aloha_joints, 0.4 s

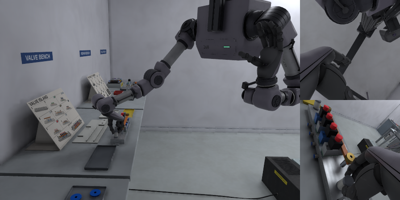R joints 36 6 36 -4 -108 167, 448 -375 72, 1 -1 -100, -99 -14 0, 17, tips 14 30 124, 22 64 125, 5 60 125, -12 43 56, -28 41 51. L joints -40 11 137 7 69 5, 244 278 573, 76 -17 62, 61 -13 -78, 96, tips 15 12 123, 26 -105 124, 5 -106 125, -16 -106 122, -40 -102 103. Torso joints 668. Base. Camera 916 700 545, -53 -81 -24, -84 55 1
[-0.701, 0.199, 2.399, 0.129, 1.201, 0.079, 1.00, 0.015, 0.012, 0.123, 0.026, -0.105, 0.124, 0.005, -0.106, 0.125, -0.016, -0.106, 0.122, -0.040, -0.102, 0.103, 0.629, 0.098, 0.629, -0.064, -1.886, 2.917, 0.17, 0.014, 0.030, 0.124, 0.022, 0.064, 0.125, 0.005, 0.060, 0.125, -0.012, 0.043, 0.056, -0.028, 0.041, 0.051, 0.668, 0.000, 0.000, 0.000]

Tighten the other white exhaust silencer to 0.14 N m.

[-0.699, 0.194, 2.398, 0.125, 1.201, 0.084, 1.00, 0.015, 0.012, 0.123, 0.026, -0.105, 0.124, 0.005, -0.106, 0.125, -0.016, -0.106, 0.122, -0.040, -0.102, 0.103, 0.626, 0.100, 0.636, -0.066, -1.891, 2.906, 0.16, 0.015, 0.029, 0.124, 0.022, 0.065, 0.125, 0.005, 0.061, 0.125, -0.012, 0.043, 0.056, -0.027, 0.040, 0.051, 0.668, 0.000, 0.000, 0.000]
